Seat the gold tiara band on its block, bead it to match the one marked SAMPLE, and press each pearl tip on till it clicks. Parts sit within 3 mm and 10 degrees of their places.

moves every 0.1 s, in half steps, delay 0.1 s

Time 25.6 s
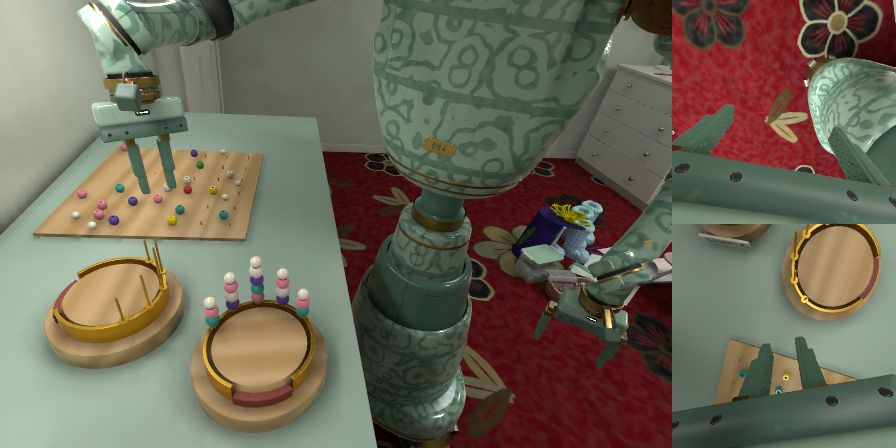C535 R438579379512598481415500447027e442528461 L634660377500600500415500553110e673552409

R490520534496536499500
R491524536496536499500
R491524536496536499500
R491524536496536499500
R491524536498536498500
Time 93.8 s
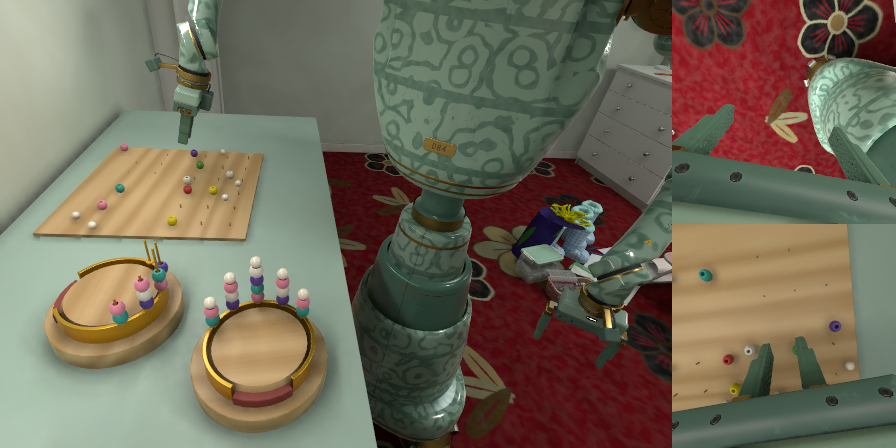C535 R419595461474597497490500600027e448484504 L634660377500600500415500553110e673552409

R484528578500520500500
R492528546500512500500
R497522519502506500500
R499508506
hold
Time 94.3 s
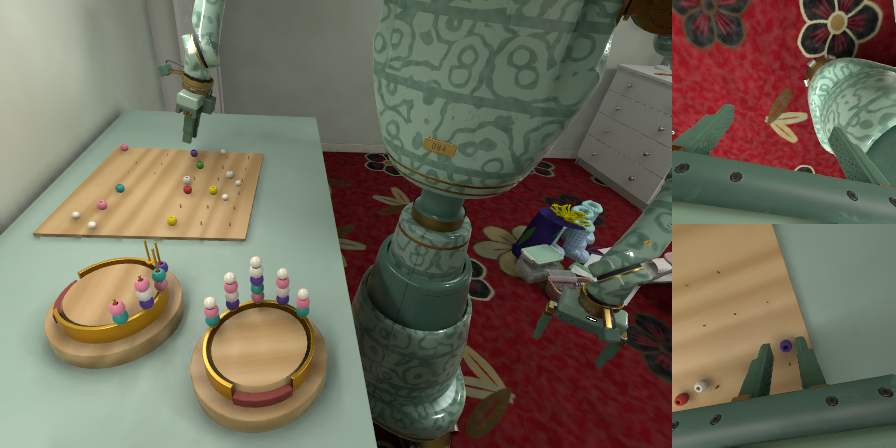C535 R415603478475597501506500600027e448485504 L634660377500600500415500553110e673552409

R500500500
hold
R500506498
R502516498
R504528497
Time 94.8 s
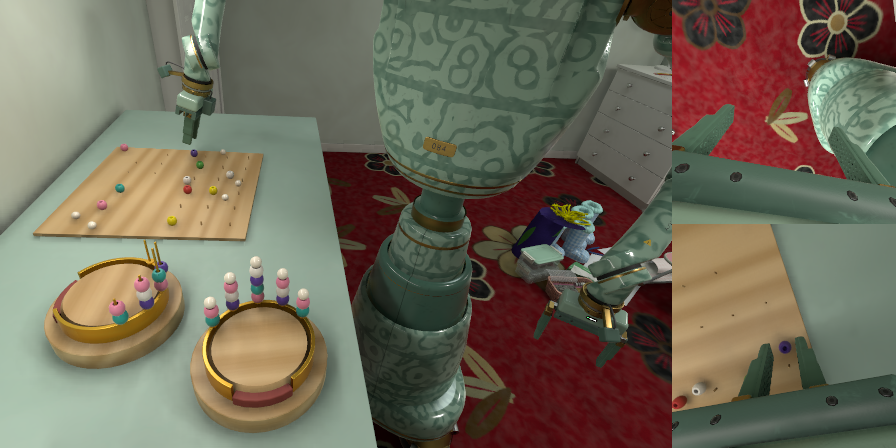C535 R415604478475597502506500600027e448486504 L634660377500600500415500553110e673552409

R504538497
R502536498
R502524500
R502512502
R502504500
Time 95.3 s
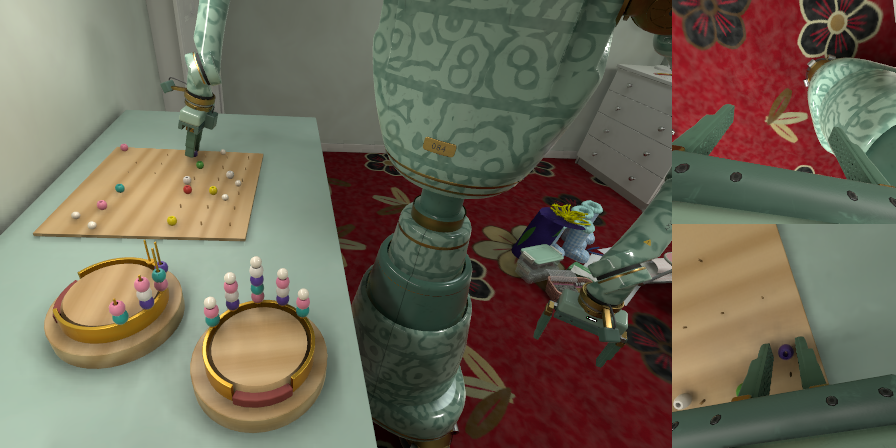C535 R416612477475597502506500600027e447494504 L634660377500600500415500553110e673552409

hold
R500500500
R500500500500500500473
hold
hold
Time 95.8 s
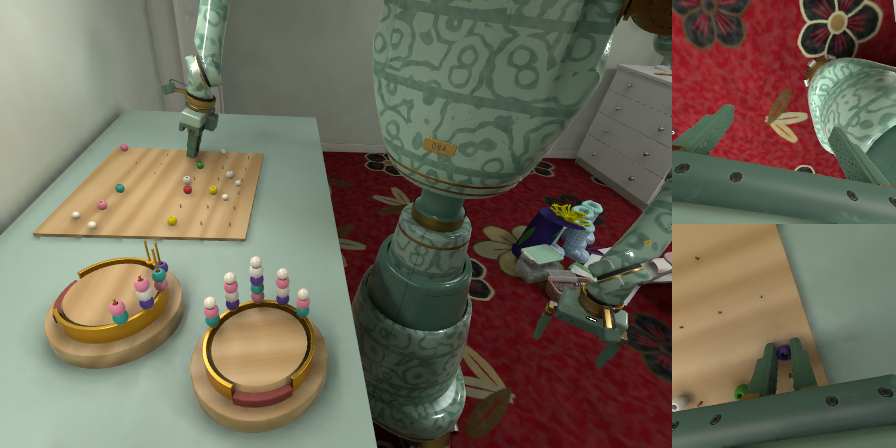C535 R416613477475597502506500600016e447495504 L634660377500600500415500553110e673552409

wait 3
R500486500
R501470494500498500500
R507460470500492500500
R512456445500486500500
R516454422500480500500
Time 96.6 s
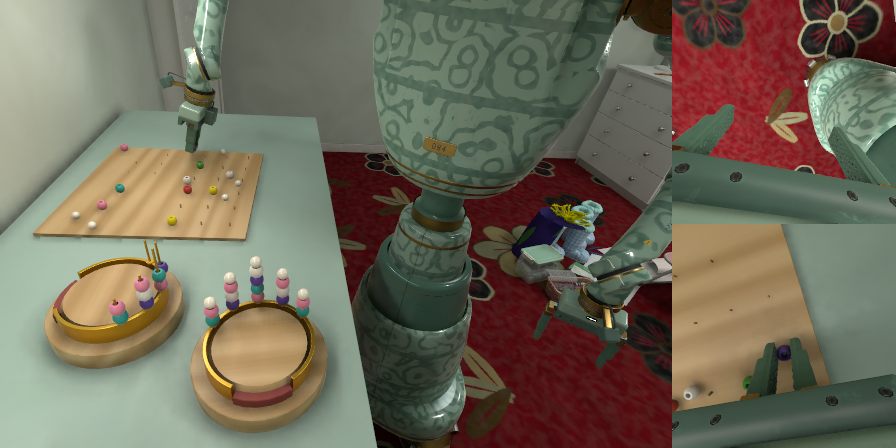C535 R417608475474597501503500600016e447490504 L634660377500600500415500553110e673552409

R520454409500476500500
R519452405500474500500
R520452403500474498500
R520454403498474498500
R519454407498476500500
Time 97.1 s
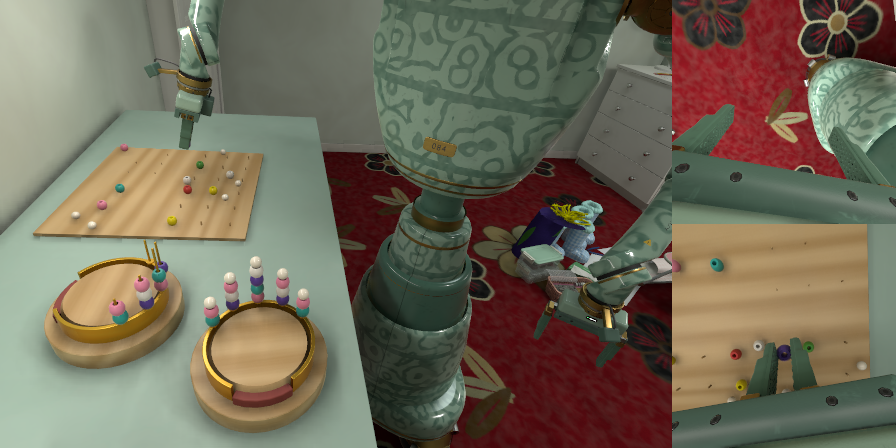C535 R422594450475597495481500598016e447490503 L634660377500600500415500553110e673552409

R521454405500476500500
R521454405500474500500
R520454403500474500500
R520458403500474500500
R522470398500474500500
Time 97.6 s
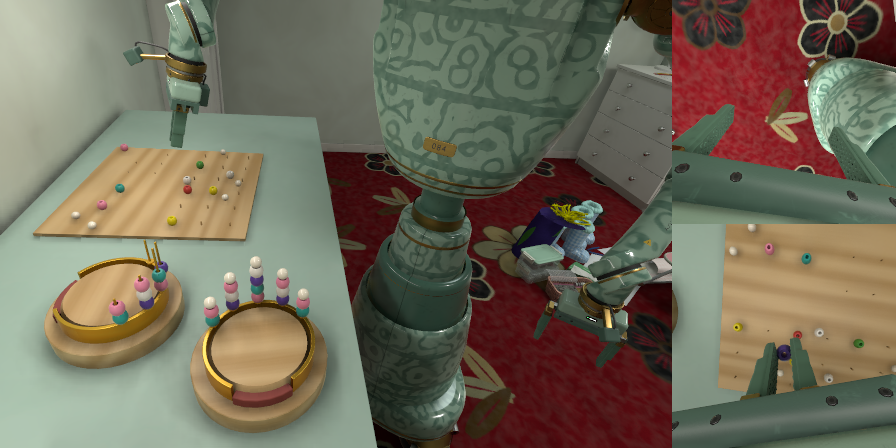C535 R428581424476597489457500590016e444505499 L634660377500600500415500553110e673552409

R521482396500474500500e490584425
R523492396500472500500
R523498394500472500500
R523502396498472500500
R523502396498472500500
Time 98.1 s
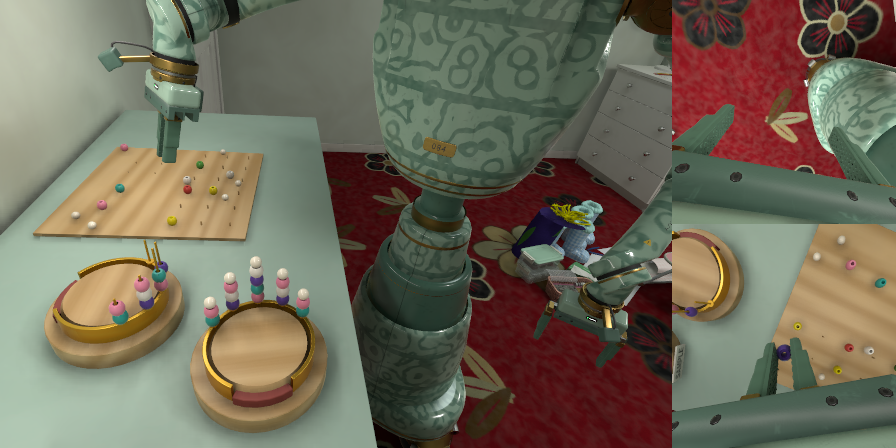C535 R434576396481597484435500576016e442527477 L634660377500600500415500553110e673552409

R525502394498472500500
R525502394498472500500
R523504396498472502500
R522502398498472502500
R523502404498474500500
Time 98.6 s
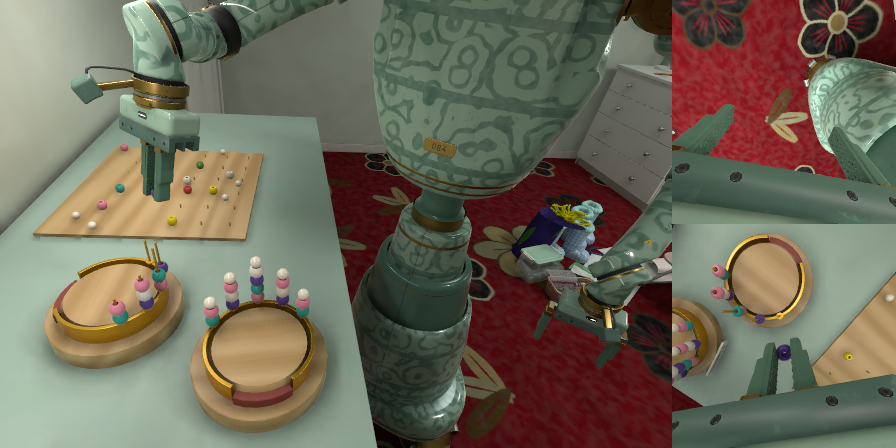C535 R441577366486597479417500556016e447535449 L634660377500600500415500553110e673552409

R519504417498478500500
R512510443498486500500
R506514468498492500500
R502510487
hold
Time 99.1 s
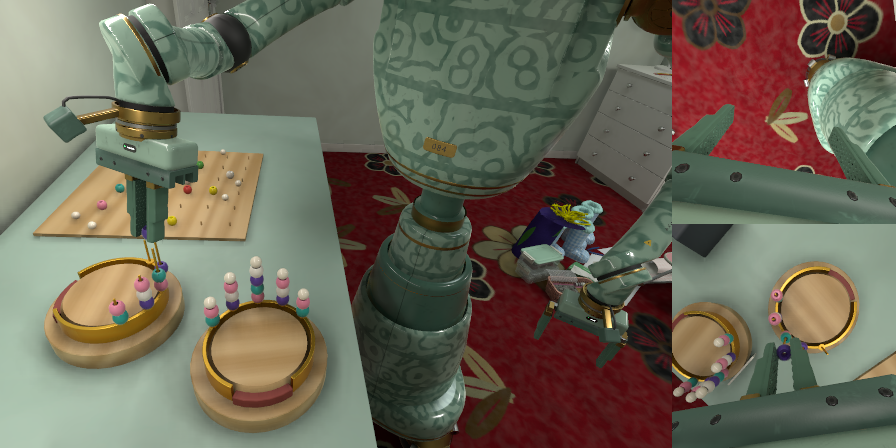C535 R446578347490597476408500540016e454536431 L634660377500600500415500553110e673552409

hold
hold
R498510502
R498518502
R498520500
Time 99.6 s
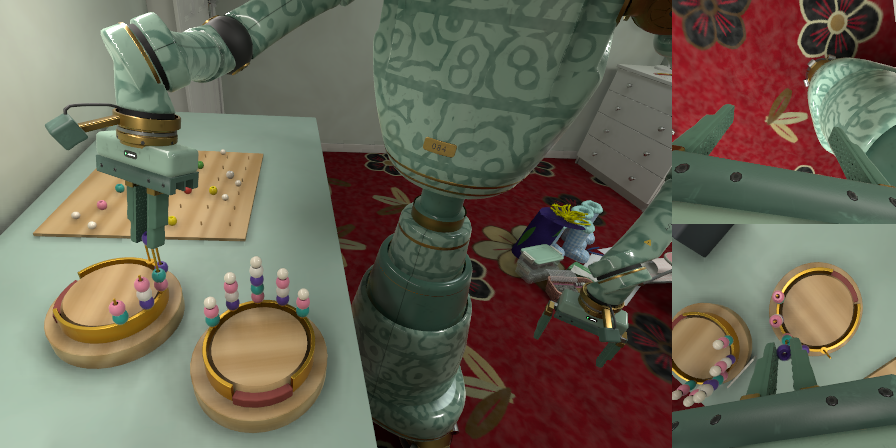C535 R446580346490597476408500540016e454536431 L634660377500600500415500553110e673552409

R500524500
R502536502
R500546502
R500536500
R500522500
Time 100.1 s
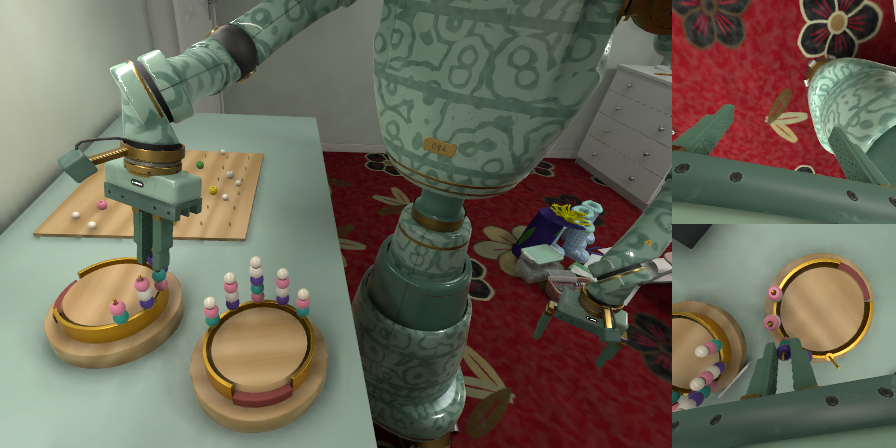C535 R446590346490597476408500540016e457540432 L634660377500600500415500553110e673552409

R500510502
hold
R500500500
hold
R500500500
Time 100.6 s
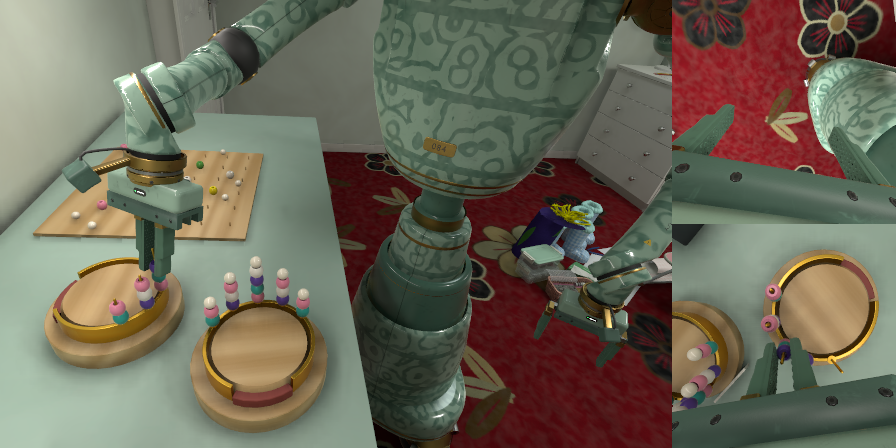C535 R446592346490596476408500540016e457541432 L634660377500600500415500553110e673552409

R500500500500500500510
R500500500500500500508
R500496500
R500484500
R498468502500500500503
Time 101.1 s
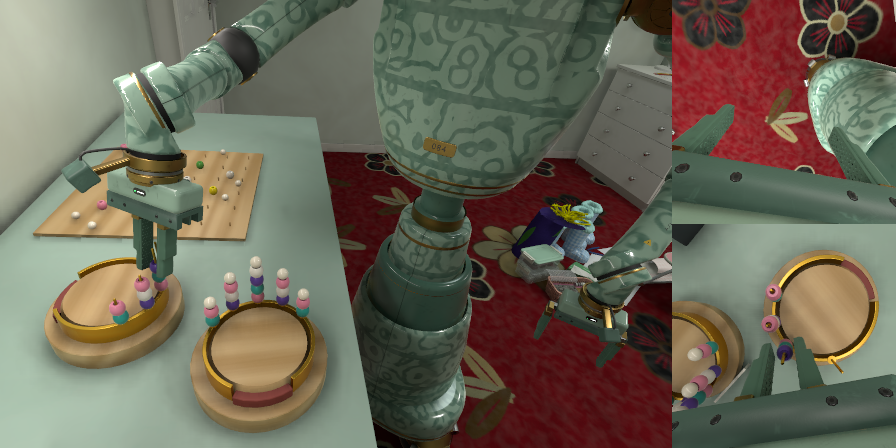C535 R446591346490596476408500540024e457541432 L634660377500600500415500553110e673552409

R497450515500502500500
R493442530500508500500
R485460562502516500500
R478486592502522500500
R475498606500524500500
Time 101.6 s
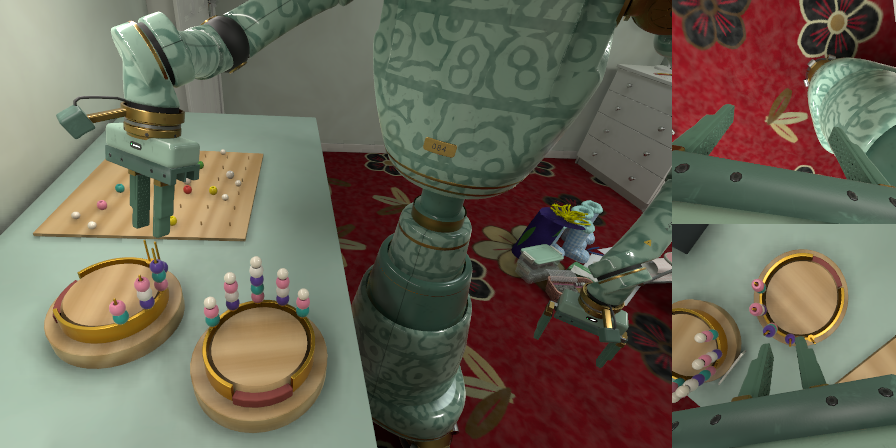C535 R443580356487596477412500548027e452537439 L634660377500600500415500553110e673552409

R476500608500524500500
R476504608502526500500
R476508608502526498500
R475512606502526498500
R475516606502524500500
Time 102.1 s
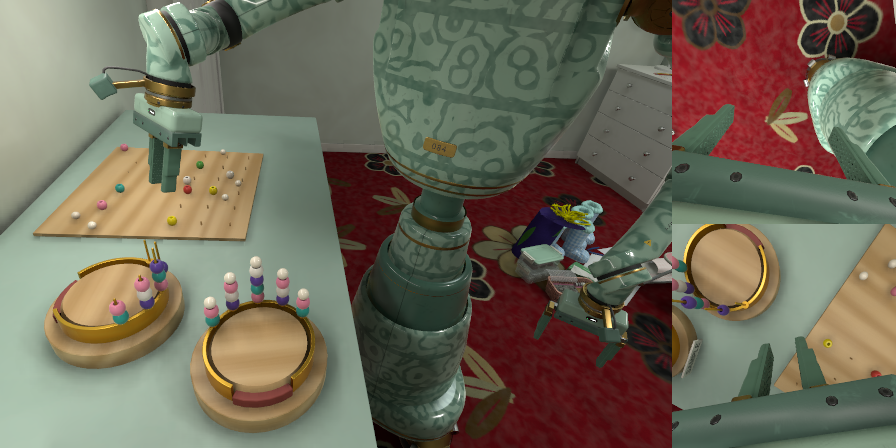C535 R436581386482596480426500567027e444534467 L634660377500600500415500553110e673552409

R477522606502524500500
R477528606502524500500
R476534602500524500500
R476538602500524500500
R478538600500524500500
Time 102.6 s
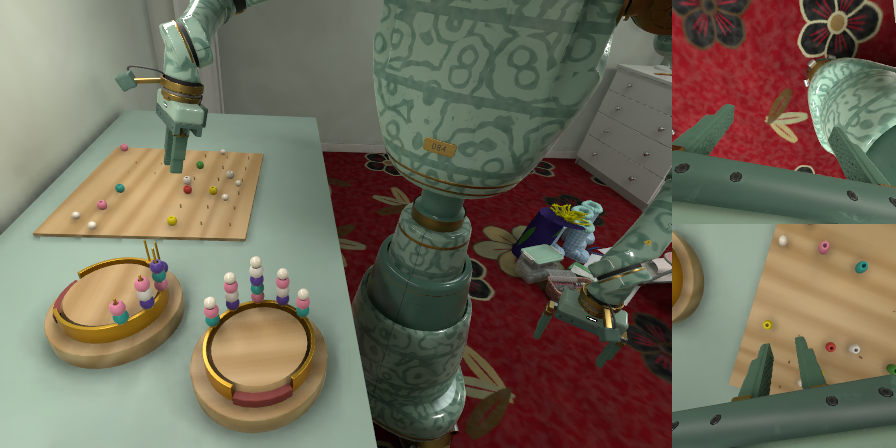C535 R429589415478596485444500583027e444520491 L634660377500600500415500553110e673552409

R478540598500522500500
R479540593500522500500
R481538585502520500500
R488532557502512500500
R493528530500506500500
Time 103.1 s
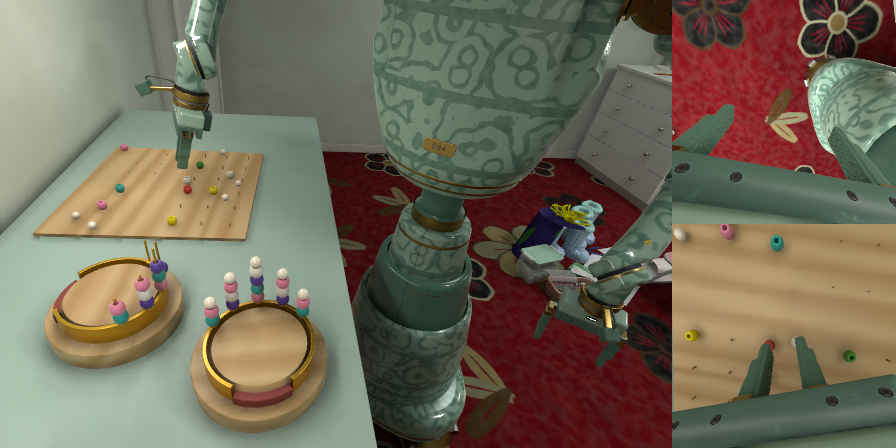C535 R423600439476597490461500592027e445503501 L634660377500600500415500553110e673552409

R498516511
hold
hold
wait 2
R500512500
R502524500
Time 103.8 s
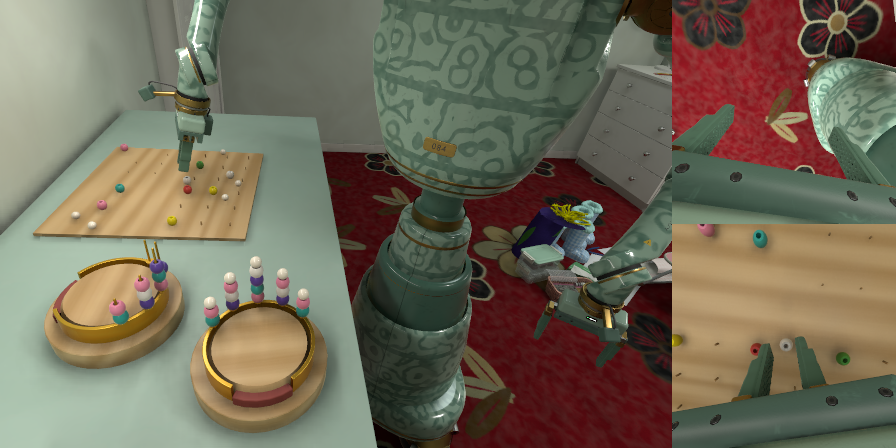C535 R423603441476597490463500593027e445503501 L634660377500600500415500553110e673552409

R502534502
R500538502
R500530500
R500518500
R500508500
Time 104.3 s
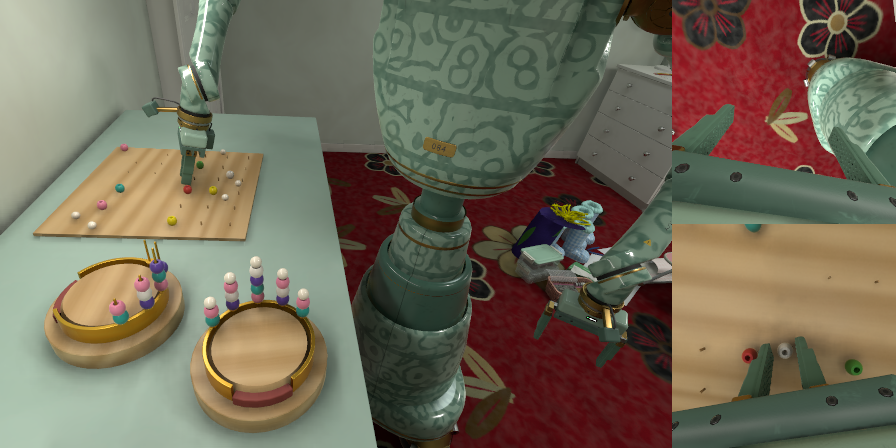C535 R423612441476597490463500593027e446510500 L634660377500600500415500553110e673552409

hold
hold
R500498500500502500473
hold
R500500500
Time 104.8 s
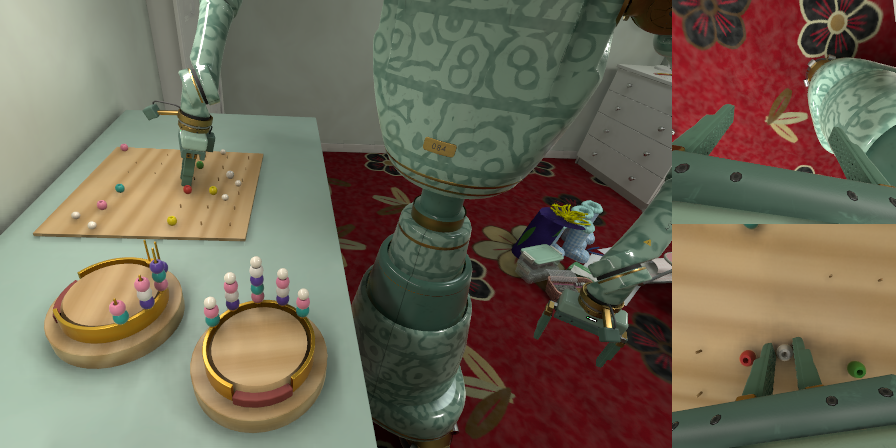C535 R423613441476597490463500593017e446512500 L634660377500600500415500553110e673552409

hold
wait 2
R502484500
R503468493500498500500
R505456473500492500500
R511450449500488500500
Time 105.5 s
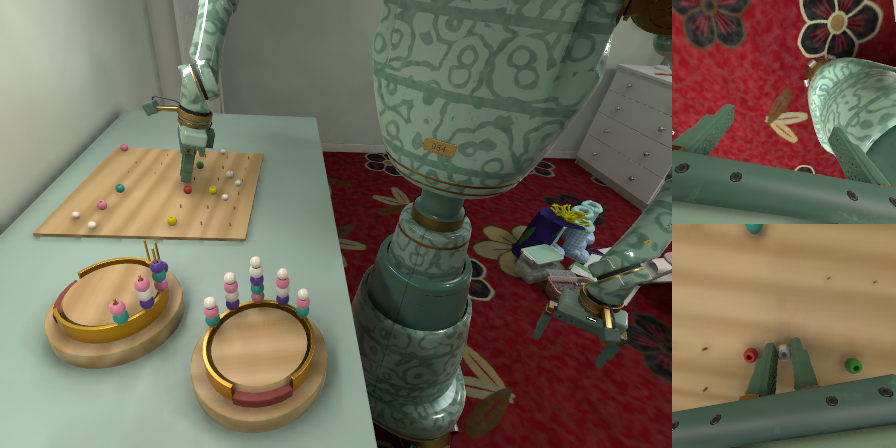C535 R423609441476597490463500593017e446509501 L634660377500600500415500553110e673552409

R517444428500484500500
R521442415500480500500
R520440409500478500500
R520440409500480498500
R520440411500480498500
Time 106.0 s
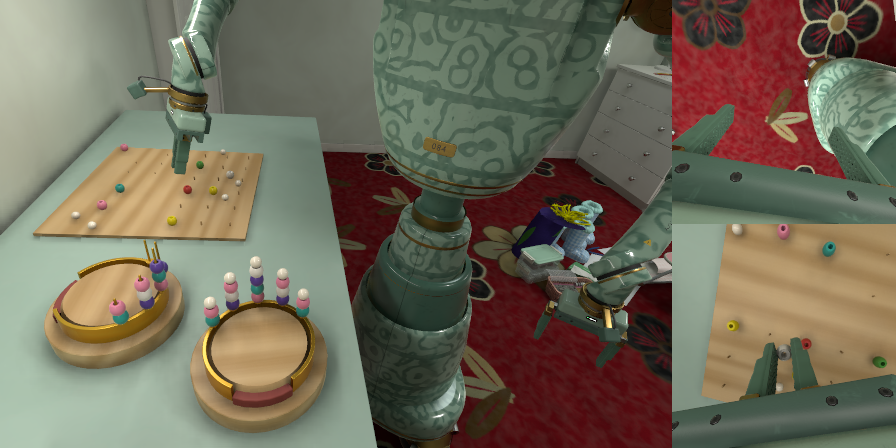C535 R428594421477596486448500585017e445514496 L634660377500600500415500553110e673552409

R520442411500478500500
R522444408500478500500
R521448407500478500500
R522468400500478500500
R523490396500476500500
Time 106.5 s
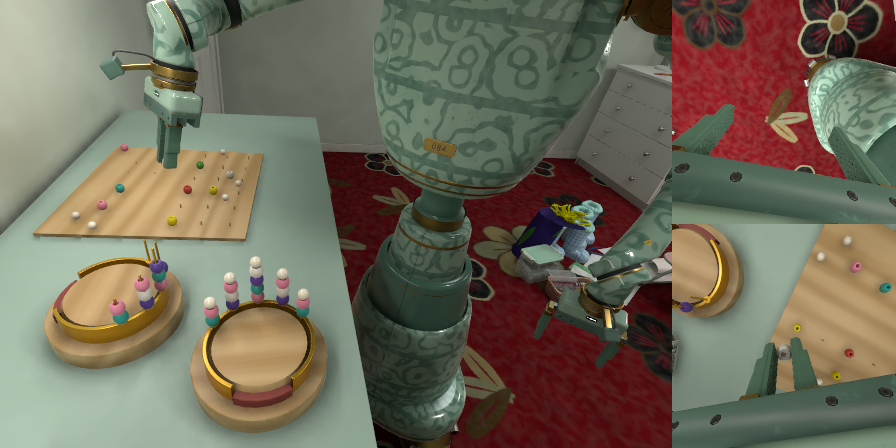C535 R434578396481597482432500573017e443527478 L634660377500600500415500553110e673552409

R525502396500476500500
R525504394498474500500
R525502394498474502500
R525502396498476502500
R524504402498478500500
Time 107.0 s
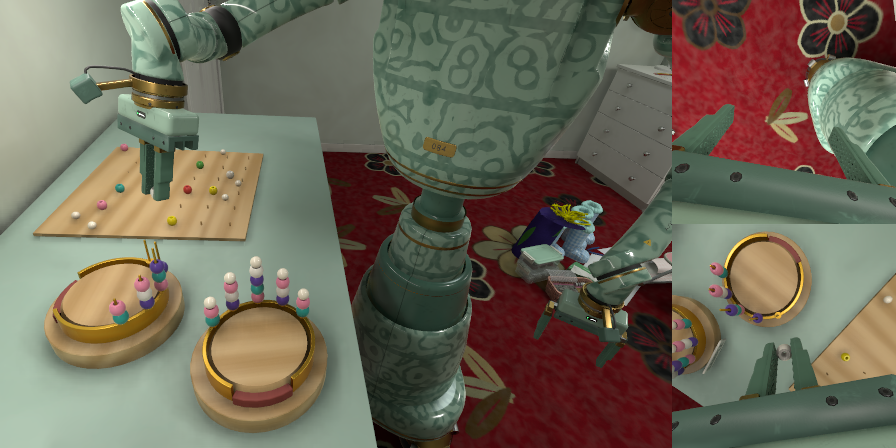C535 R441577367486597479416500554017e447536450 L634660377500600500415500553110e673552409

R520506413498480500500
R513510439498486500500
R506514468498492500500
R502512489
hold
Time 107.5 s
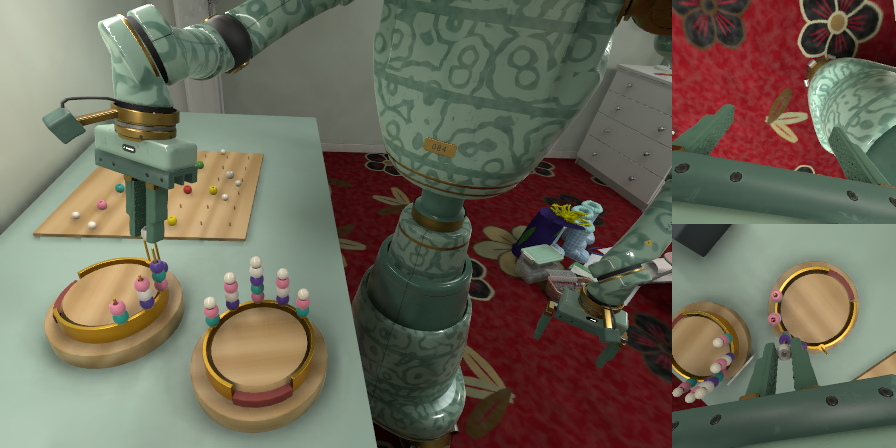C535 R446578347490597477408500540017e454536431 L634660377500600500415500553110e673552409

R500502500
R500500500
hold
R500506502
R500512500
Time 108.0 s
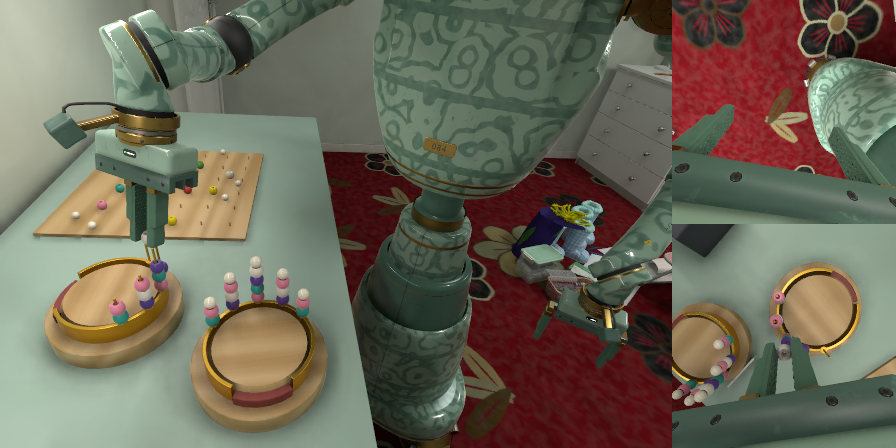C535 R446579346490597476408500540017e455536431 L634660377500600500415500553110e673552409

R500514500
R500516500
R500524500
R500528500
R500524502
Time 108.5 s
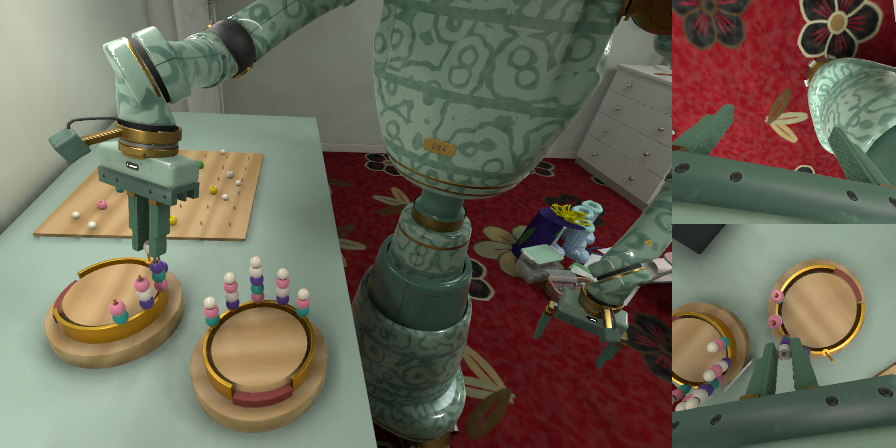C535 R446584346490597476408500540017e456538431 L634660377500600500415500553110e673552409

R500514502
hold
R500500500
R500500500
hold
R500500500500500500510
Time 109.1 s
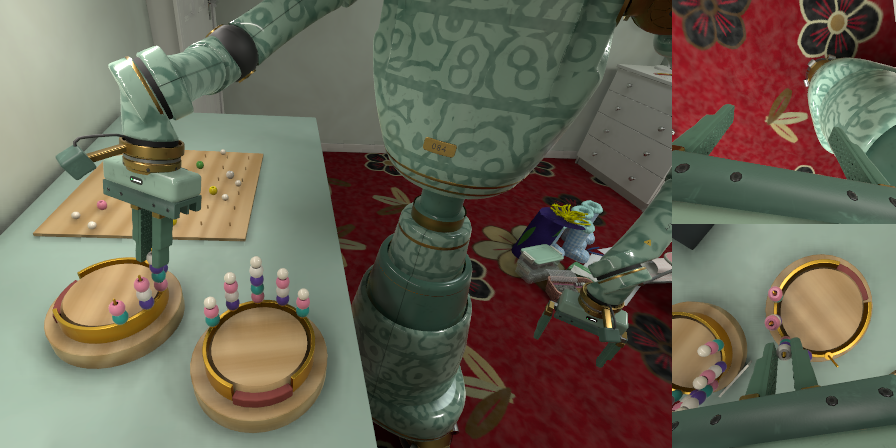C535 R446588346490597476408500540017e457540431 L634660377500600500415500553110e673552409

R500500500500500500507
R500498500
hold
R500496502
R500484502
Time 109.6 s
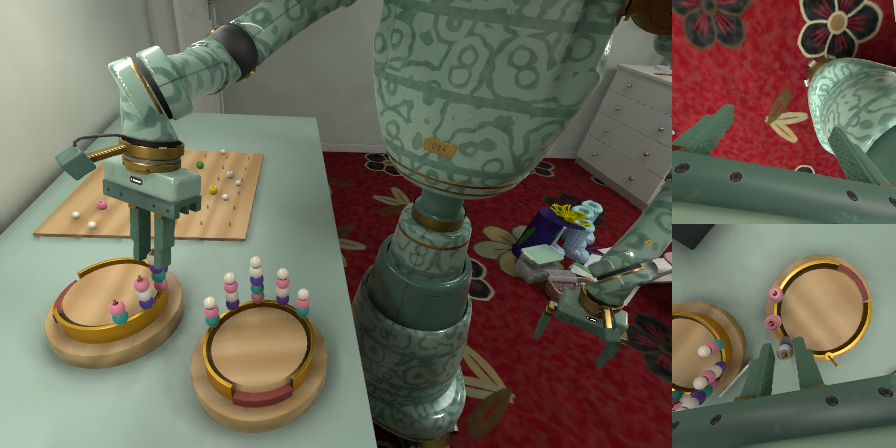C535 R446588346490597476408500540024e457539431 L634660377500600500415500553110e673552409

R497470505500500500503
R484456523500506500500
R470450546500514500500
R454462570500520500500
R444480584500522500500
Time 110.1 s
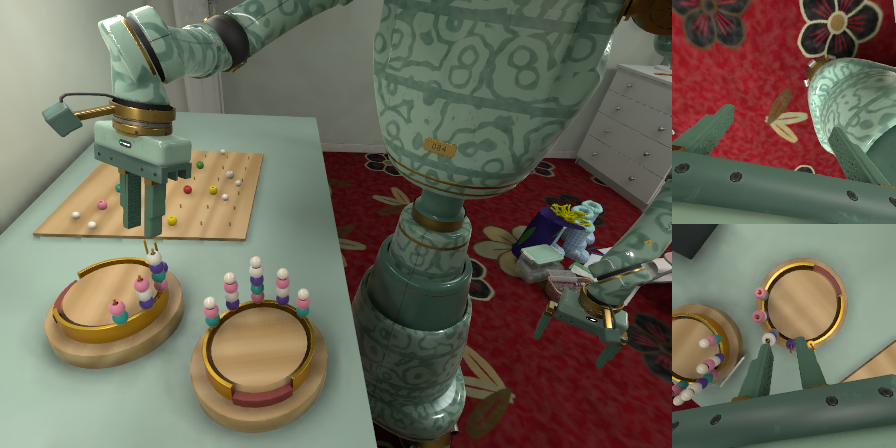C535 R441578353488596477411500546027e452537436 L634660377500600500415500553110e673552409

R442492590502524500500
R440498593502526500500
R442502592500526500500
R440508593500524500500e488490579
R442516590502524500500
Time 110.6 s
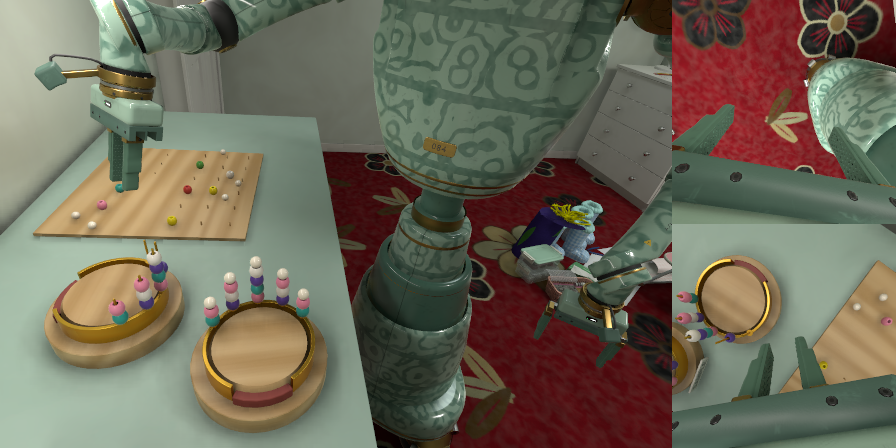C535 R425576378482596480424500565027e444533458 L634660377500600500415500553110e673552409

R443524588502524500500
R445530586500524500500
R445534586500524500500
R446540583500522500500
R448544581500522500500
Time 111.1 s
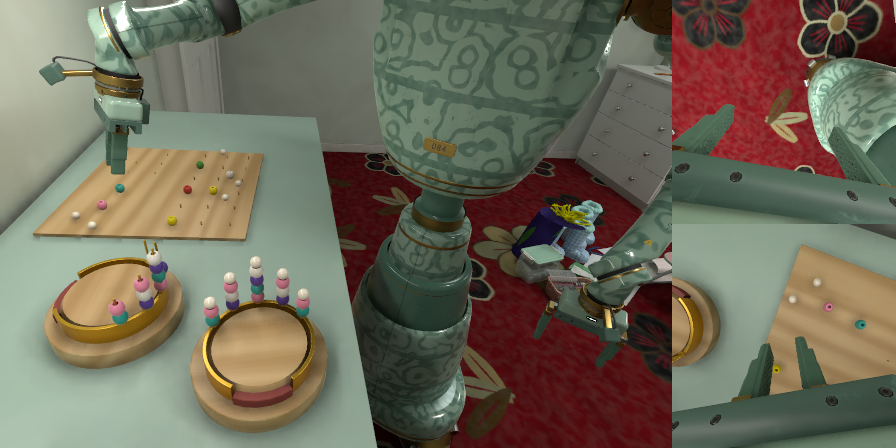C535 R409584402479597485441500581027e443529477 L634660377500600500415500553110e673552409

R448546581500522500500
R450548581500522500500
R451546576500520502500
R458542567500518502500
R472536546500514500500
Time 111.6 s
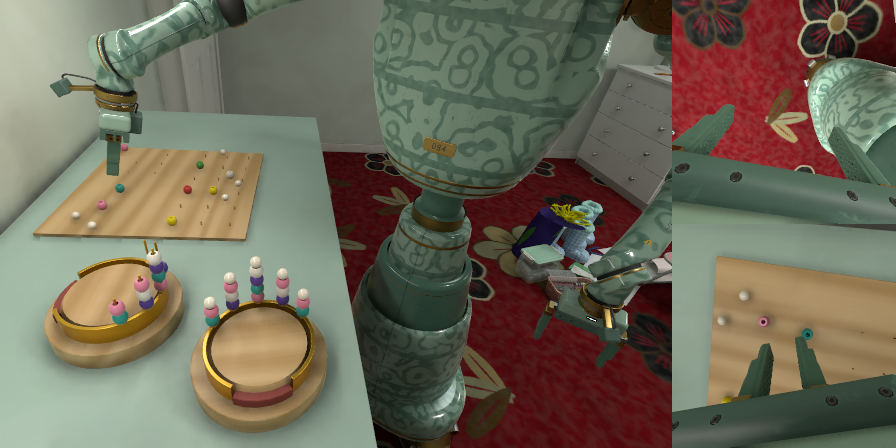C535 R394598423476597489459500591027e445526488 L634660377500600500415500553110e673552409

R486528523
R496516509
hold
hold
hold
R500512500
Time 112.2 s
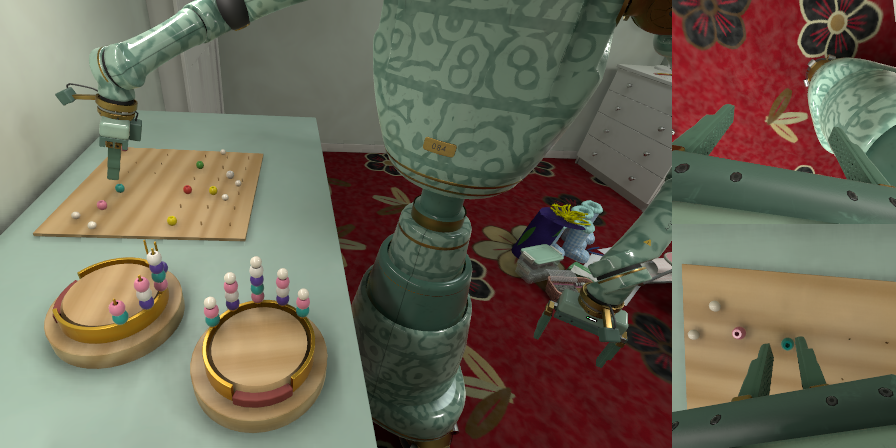C535 R391603428476597490463500593027e446527489 L634660377500600500415500553110e673552409

R500524502
R500534502
R498538502
R500530500
R500516500
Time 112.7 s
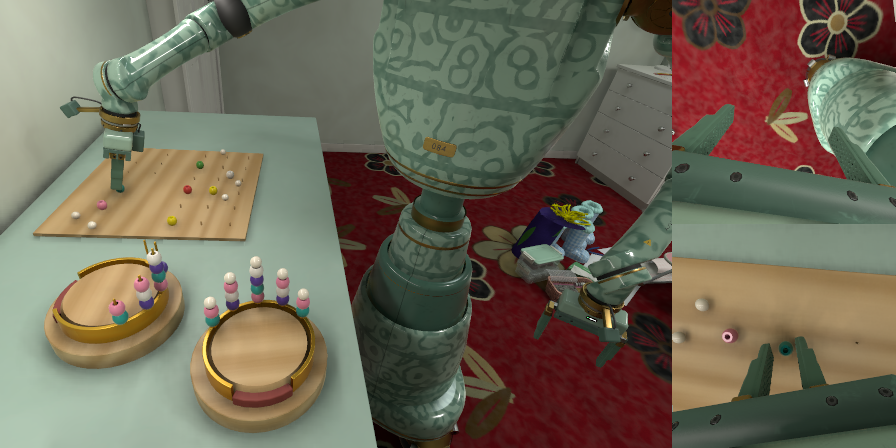C535 R391610428476597490463500593027e447531486 L634660377500600500415500553110e673552409

R500506502
hold
R500500500
hold
R500500500500500500473
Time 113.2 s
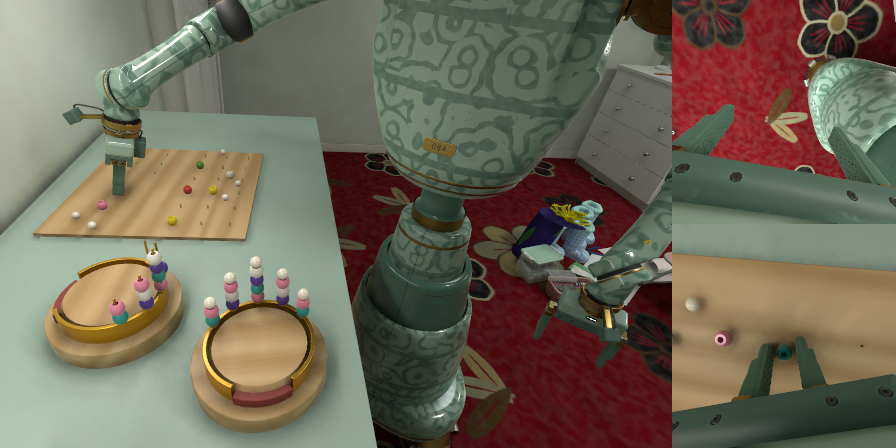C535 R391613428476597490463500593027e447533486 L634660377500600500415500553110e673552409

hold
hold
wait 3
R500486500
R503470495
R512460479500496500500
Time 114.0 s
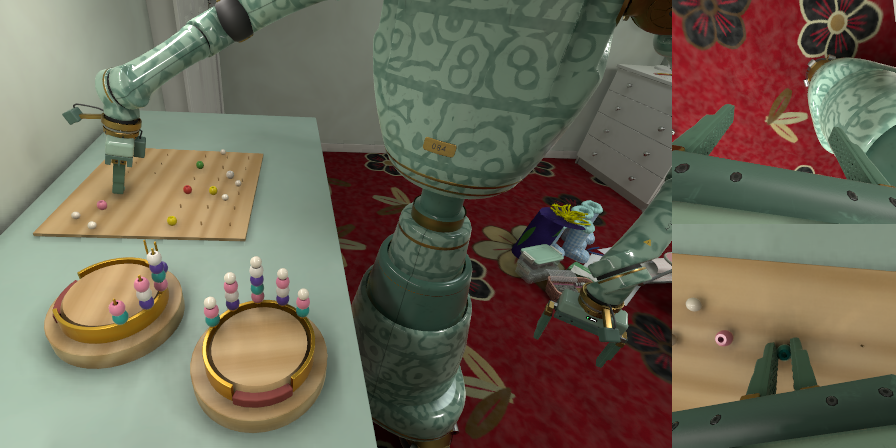C535 R391612428476597490463500593016e447532486 L634660377500600500415500553110e673552409

R525456461500492500500
R536450442502488500500
R544448429502484500500
R549450426500484498500
R549448424500484498500
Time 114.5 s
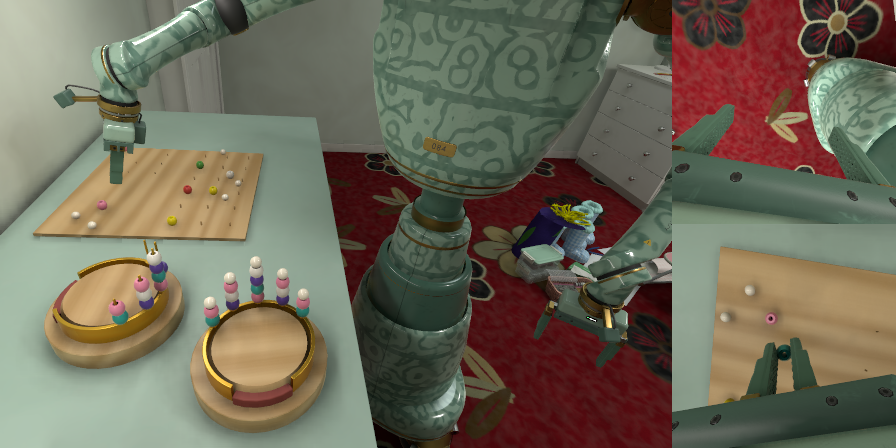C535 R399599416476597489455499589016e445529484 L634660377500600500415500553110e673552409

R547448424500484500500
R549450424500482500500
R552464421500482498500
R552478417500482498500
R553490415500482500500
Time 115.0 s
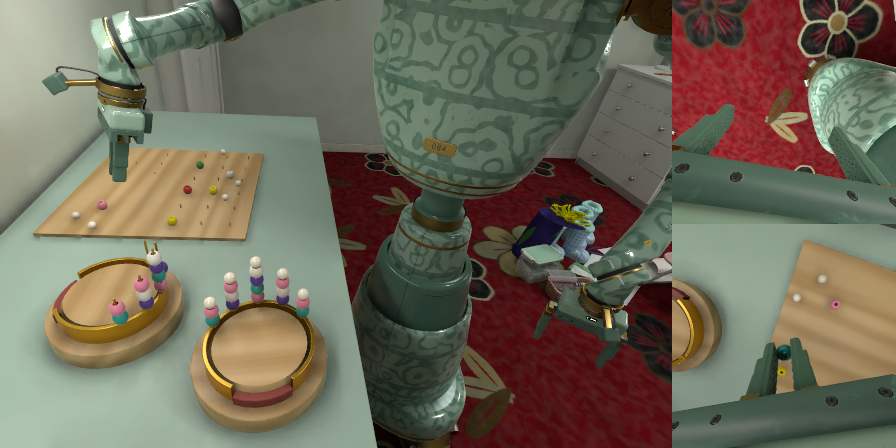C535 R413586395479597485441500581016e444532473 L634660377500600500415500553110e673552409

R555498414498482500500
R555502414498480500500
R556504416500480500500
R552502421500484500500
R546502430498486500500
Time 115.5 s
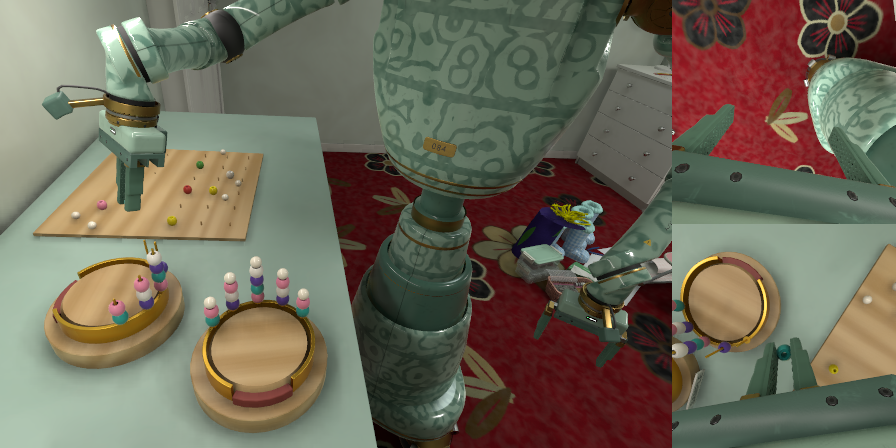C535 R428585371482597481427500568016e448538453 L634660377500600500415500553110e673552409

R532508453498488500500
R518512476
R506508491500498500500
hold
hold
